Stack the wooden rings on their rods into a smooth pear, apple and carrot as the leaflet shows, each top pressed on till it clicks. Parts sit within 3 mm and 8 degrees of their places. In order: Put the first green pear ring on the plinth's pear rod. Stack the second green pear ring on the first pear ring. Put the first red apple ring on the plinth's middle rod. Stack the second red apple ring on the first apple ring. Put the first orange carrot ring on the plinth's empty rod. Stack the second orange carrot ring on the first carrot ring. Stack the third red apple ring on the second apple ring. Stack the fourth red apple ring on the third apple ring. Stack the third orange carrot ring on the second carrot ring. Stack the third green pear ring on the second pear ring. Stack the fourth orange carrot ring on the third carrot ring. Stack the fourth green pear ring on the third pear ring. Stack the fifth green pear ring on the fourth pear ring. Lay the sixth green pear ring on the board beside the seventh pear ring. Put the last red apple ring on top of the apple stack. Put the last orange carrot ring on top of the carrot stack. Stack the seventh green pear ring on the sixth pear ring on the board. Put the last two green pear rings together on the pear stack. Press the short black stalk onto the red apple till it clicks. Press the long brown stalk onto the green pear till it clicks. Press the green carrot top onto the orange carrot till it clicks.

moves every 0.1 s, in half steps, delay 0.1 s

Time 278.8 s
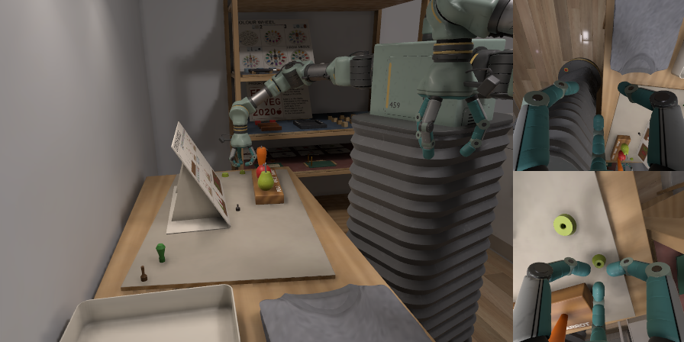C518 R479622629500600500572500569027t500479633i519511632m482511633e539524627 L581548408500600500424500435066t500541646i536479646m465480646e632511366

R503540499
R503528499
R503520499
R503514499
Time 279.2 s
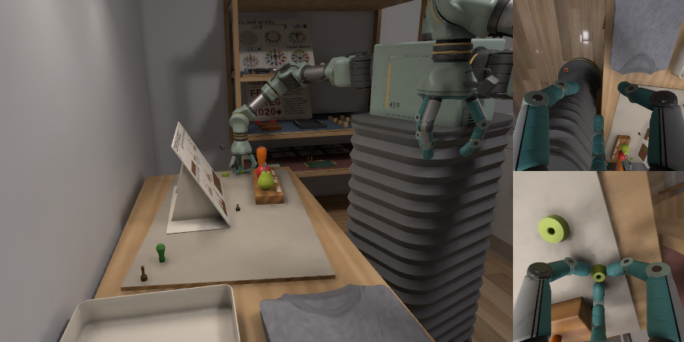C518 R479629630500600500573500569027t500479633i519511632m482511633e534526624 L581548408500600500424500435066t500541646i536479646m465480646e632511366

R503508499
hold
Rt500504501i497498501m503498501
Rt500505501i496498501
